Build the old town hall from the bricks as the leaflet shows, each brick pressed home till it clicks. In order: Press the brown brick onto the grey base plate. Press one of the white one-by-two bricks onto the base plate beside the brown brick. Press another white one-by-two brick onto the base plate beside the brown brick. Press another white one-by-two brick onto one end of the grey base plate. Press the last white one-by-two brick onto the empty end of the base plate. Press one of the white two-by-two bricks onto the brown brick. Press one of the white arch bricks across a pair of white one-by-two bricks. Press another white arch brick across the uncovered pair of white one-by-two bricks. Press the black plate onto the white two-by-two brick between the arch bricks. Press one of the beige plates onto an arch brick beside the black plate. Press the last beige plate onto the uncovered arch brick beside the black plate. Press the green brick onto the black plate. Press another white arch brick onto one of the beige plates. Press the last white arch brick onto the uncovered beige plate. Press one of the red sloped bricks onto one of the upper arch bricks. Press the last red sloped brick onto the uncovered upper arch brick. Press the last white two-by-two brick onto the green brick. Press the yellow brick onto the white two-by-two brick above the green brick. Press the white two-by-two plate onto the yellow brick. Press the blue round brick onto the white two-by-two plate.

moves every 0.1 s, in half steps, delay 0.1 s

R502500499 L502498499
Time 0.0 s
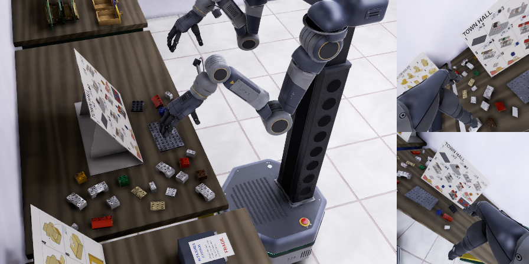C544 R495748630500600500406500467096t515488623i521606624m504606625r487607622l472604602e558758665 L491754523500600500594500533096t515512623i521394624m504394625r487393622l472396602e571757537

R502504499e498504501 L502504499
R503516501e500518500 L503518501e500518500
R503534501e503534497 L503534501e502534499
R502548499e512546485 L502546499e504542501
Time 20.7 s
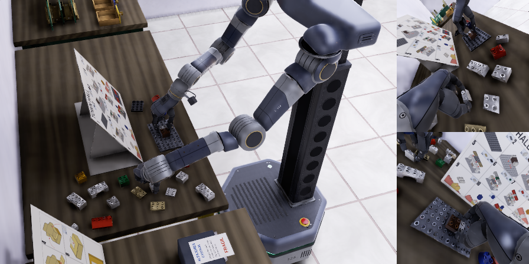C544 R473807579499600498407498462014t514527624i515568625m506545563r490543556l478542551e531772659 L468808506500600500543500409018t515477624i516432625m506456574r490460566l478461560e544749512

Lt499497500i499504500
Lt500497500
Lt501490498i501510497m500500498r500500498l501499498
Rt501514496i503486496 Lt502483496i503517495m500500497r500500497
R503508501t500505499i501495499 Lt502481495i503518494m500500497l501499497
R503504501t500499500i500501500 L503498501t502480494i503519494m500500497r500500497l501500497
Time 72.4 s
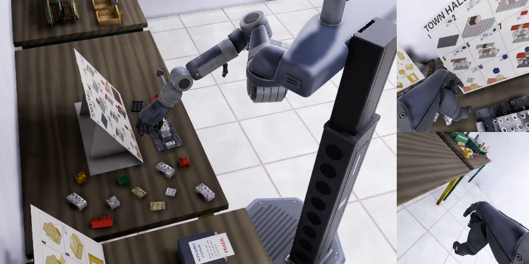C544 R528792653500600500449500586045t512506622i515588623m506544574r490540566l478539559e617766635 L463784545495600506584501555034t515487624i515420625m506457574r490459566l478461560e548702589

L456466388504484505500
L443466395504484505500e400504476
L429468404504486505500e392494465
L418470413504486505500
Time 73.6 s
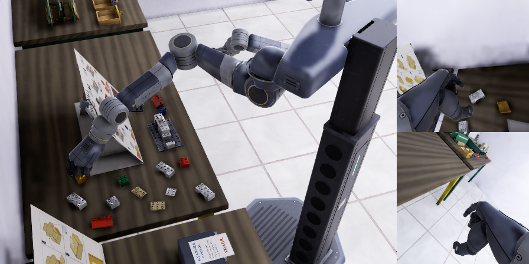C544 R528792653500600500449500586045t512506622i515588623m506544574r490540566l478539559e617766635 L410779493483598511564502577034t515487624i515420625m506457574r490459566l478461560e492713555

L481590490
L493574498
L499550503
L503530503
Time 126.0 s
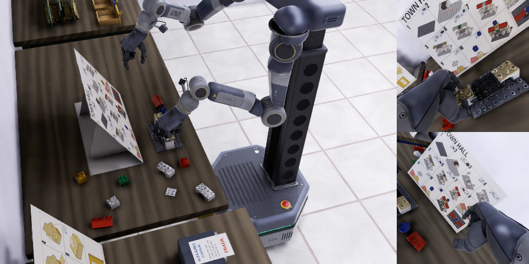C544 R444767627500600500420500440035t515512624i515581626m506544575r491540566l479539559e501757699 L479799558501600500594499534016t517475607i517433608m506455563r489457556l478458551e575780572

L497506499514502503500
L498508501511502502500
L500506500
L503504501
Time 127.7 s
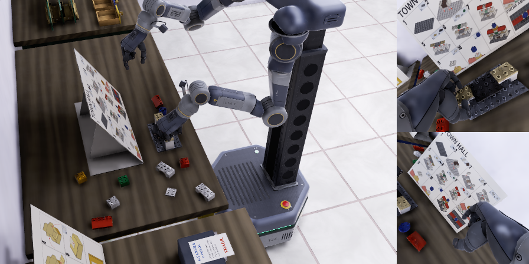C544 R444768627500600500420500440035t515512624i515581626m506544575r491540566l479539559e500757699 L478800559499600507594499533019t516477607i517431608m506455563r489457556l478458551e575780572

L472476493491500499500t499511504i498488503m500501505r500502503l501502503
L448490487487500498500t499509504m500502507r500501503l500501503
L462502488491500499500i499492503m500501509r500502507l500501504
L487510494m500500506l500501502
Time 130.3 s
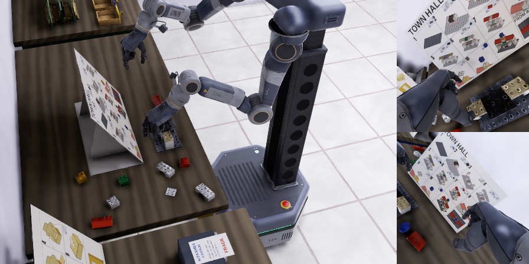C544 R444767627500600500420500440035t515512624i515581626m506544575r491540566l479539559e501757699 L471791556500600500594500533064t516506624i514397624m506456574r490459566l478461560e562779574

Lt499506499
hold
Lt499501500
L501498497t499487501i500508502
L503496490t500483501i500512502
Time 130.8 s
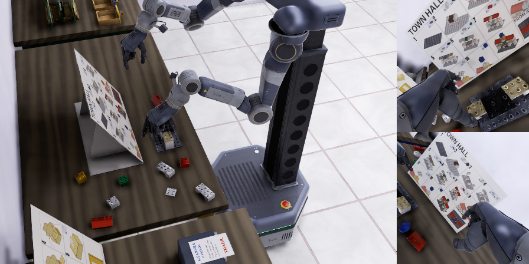C544 R444767627500600500420500440035t515512624i515581626m506544575r491540566l479539559e501757699 L471791556500600500594500533072t515512623i515394624m506456574r490459566l478461560e562779574

L503490480500498500500i500511502
L502484465500494500500t500489500i500512500
L497478450500494500500t500493500i500511500
L492474437500492500500t500493500i500510499
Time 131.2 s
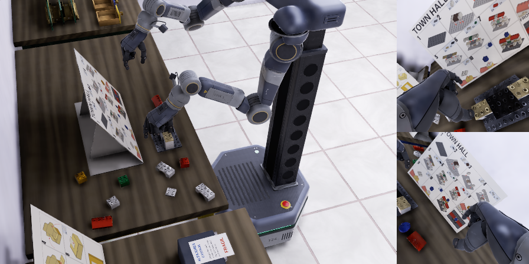C544 R444767627500600500420500440035t515512624i515581626m506544575r491540566l479539559e501757699 L471789551500600500594500535045t515493624i515410626m506456574r490459566l478461560e559778574

L477470425500492500500t500495500i500499500
L459470415500492500500t500490499i500503500m500500498r500500498l501499499
L440472411500492500500t500501500m500500501r500501500l501500500
L424476413500492500500t500498500i500509500m500500499r500500499l501500499
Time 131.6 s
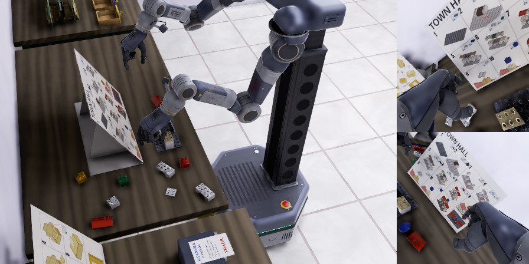C544 R444767627500600500420500440035t515512624i515581626m506544575r491540566l479539559e501757699 L464783533500600501591500541034t515484624i515415626m506456573r490459565l479461559e543772570

L418494421498492501500t500503501i500502500m500500501r500500501l500500501
L422522430499494503500t500501500i500501500
L439548448499496503500
L461564467
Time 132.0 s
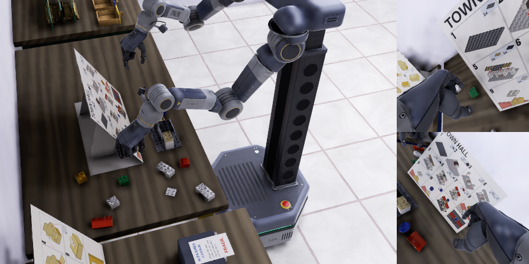C544 R444767627500600500420500440035t515512624i515581626m506544575r491540566l479539559e501757699 L446784517501600501589499545034t515487624i515420626m506456574r490459566l479461560e530763563

L481566483498498501500
L494560494
L500546500
L501528502
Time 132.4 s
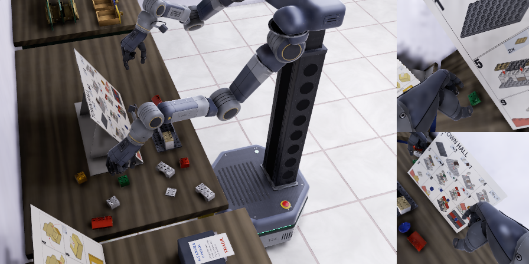C544 R444767627500600500420500440035t515512624i515581626m506544575r491540566l479539559e501757699 L442798513501600501589499546034t515487624i515420626m506456574r490459566l478461560e531764562

L501514502
hold
hold
hold
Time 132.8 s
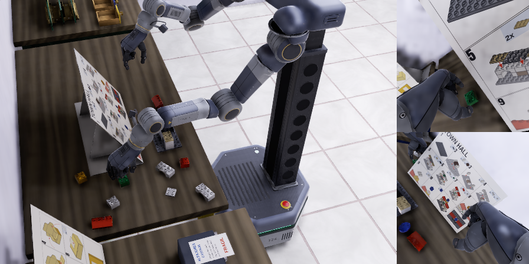C544 R444767627500600500420500440035t515512624i515581626m506544575r491540566l479539559e501757699 L442800513500600500589499546034t515487624i515420626m506456574r490459566l478461560e531764562

L503510501t500495500i500505500
L503522501
L502530499t500495500i500505500
L502528499t500496500i500506500
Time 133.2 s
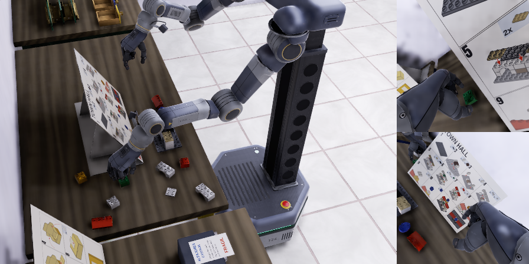C544 R444767627500600500420500440035t515512624i515581626m506544575r491540566l479539559e501757699 L442804513501600500589499546028t515483624i515424626m506456574r490459566l478461560e532765562

L502520499t500496500i500506500
L502510499i500506500
Lt500496500i500506500
L503500501t500496500i500506500
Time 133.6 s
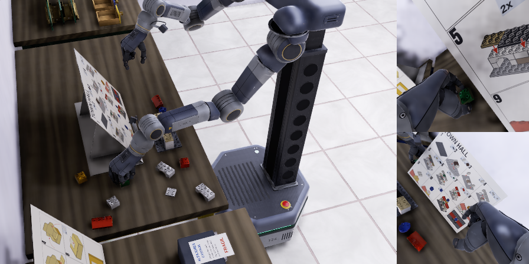C544 R444767627500600500420500440035t515512624i515581626m506544575r491540566l479539559e501757699 L442808513500600500589500546021t515479624i515430626m506456574r490459566l478461560e533765562

Lt500496500i500506500
Lt500496500
Lt500494499i501507498m500500499r500500499l500500499
Lt501487497i502514496m500500497r500500497l501500497
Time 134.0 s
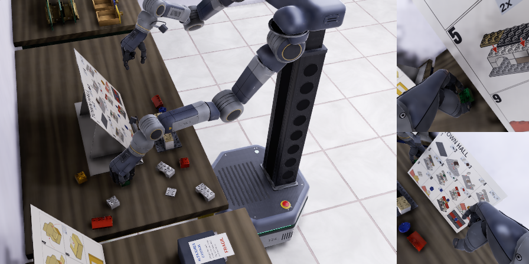C544 R444767627500600500420500440035t515512624i515581626m506544575r491540566l479539559e501757699 L442808513500600500589500546017t515477625i515434626m506456574r490459566l478461560e533765562

Lt501481495i503519493
Lm500500497r500500497
Lt501481495i503520494m500500497r500500497l501500497
L502490499i503519494m500500497
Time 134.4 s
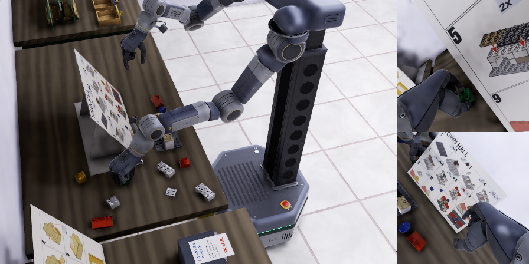C544 R444767627500600500420500440035t515512624i515581626m506544575r491540566l479539559e501757699 L442808513500600500589499546016t515476624i515435625m506456570r490460562l479461557e533765562

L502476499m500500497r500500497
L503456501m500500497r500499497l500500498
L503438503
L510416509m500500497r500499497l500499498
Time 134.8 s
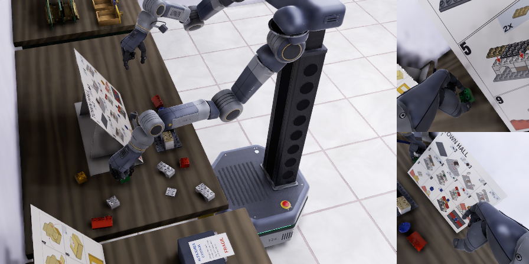C544 R444767627500600500420500440035t515512624i515581626m506544575r491540566l479539559e501757699 L442799513500600500589500546016t515476624i515435625m507456567r490459559l479461554e532764562

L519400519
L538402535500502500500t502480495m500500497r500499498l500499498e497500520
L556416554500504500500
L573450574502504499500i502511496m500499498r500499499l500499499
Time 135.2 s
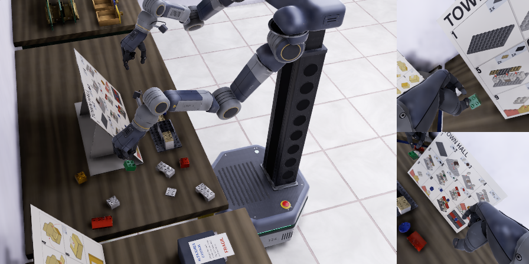C544 R444767627500600500420500440035t515512624i515581626m506544575r491540566l479539559e501757699 L449779521499600500589501545000t516461621i518450621m507456564r490458557l478459552e532765566

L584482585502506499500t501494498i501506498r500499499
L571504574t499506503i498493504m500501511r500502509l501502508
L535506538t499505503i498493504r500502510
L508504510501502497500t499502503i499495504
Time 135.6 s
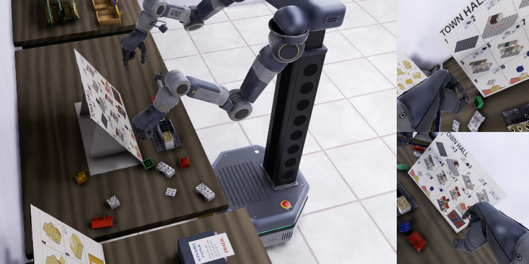C544 R444767627500600500420500440035t515512624i515581626m506544575r491540566l479539559e500757699 L463777535499600500590501543000t515465623i516446624m507457571r490460563l479461557e543772571

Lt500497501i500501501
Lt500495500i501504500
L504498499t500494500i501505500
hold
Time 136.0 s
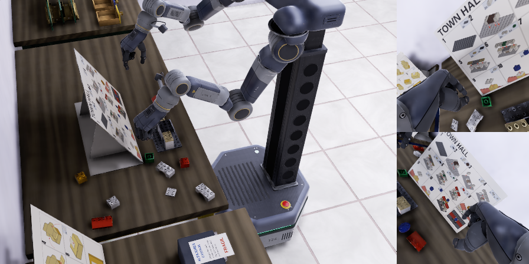C544 R444767627500600500420500440035t515512624i515581626m506544575r491540566l479539559e500757699 L462778535500600500591500542000t515461624i517447626m507457574r490460566l479461559e543772571

L503500501t500506500i499493500
L501504502497502499500t500515500i498481500
L501508504493504498500t500522500i498476500
L502512506488504496500t500518500
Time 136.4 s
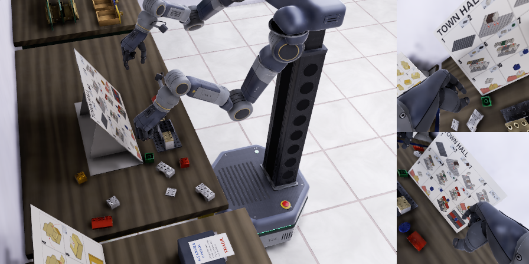C544 R444767627500600500420500440035t515512624i515581626m506544575r491540566l479539559e501757699 L462779535501600498591500541013t515473625i515432626m507457574r490460566l479461559e543772571

L502516510483506493500i500491499
L501522515478510491500
L502530516473514489500
L502538518466516489500
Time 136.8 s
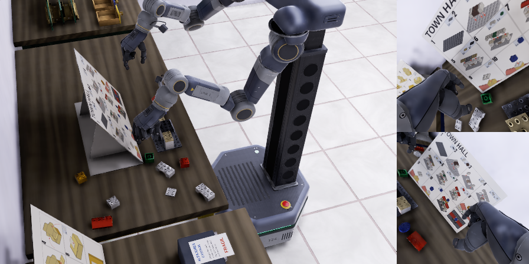C544 R444767627500600500420500440035t515512624i515581626m506544575r491540566l479539559e501757699 L463784537507598481594500534028t515483625i515423625m507457574r490460566l479461559e547774572

L501542521462516488500
L501544521460518489500
L503542520461518491500
L504538518466514493500
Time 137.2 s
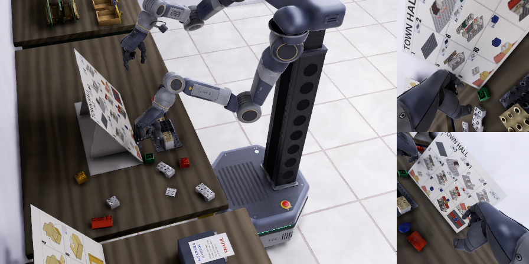C544 R444767627500600500420500440035t515512624i515581626m506544575r491540566l479539559e500757699 L463793541511587452598500521029t515484625i515423625m507457574r490460566l479461559e554777573

L504532516471512496500
L502526512476510498500
L503520509482508498500
L504512505489506498500
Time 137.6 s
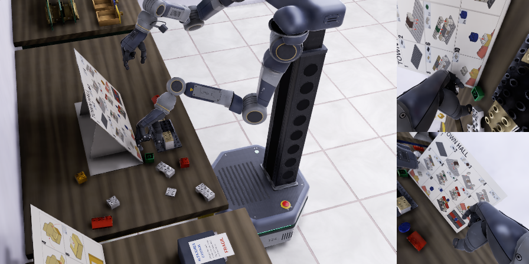C544 R444767627500600500420500440035t515512624i515581626m506544575r491540566l479539559e500757699 L463798543509576436599500514029t515484625i515423625m507457574r490460566l479461559e559778573

L503508501
L503502501498500501500
L503500501498500501500
hold
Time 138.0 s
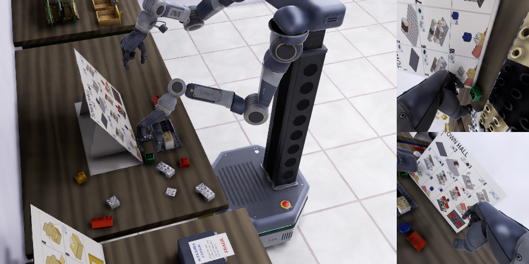C544 R444767627500600500420500440035t515512624i515581626m506544575r491540566l479539559e500757699 L463799543508574433599500513029t515484625i515423625m507457574r490460566l479461559e560778573

L502498499
L502500499t500494500i500504500
L500508500
L501518502t500494500i500504500
L503526501t500495500i500504500
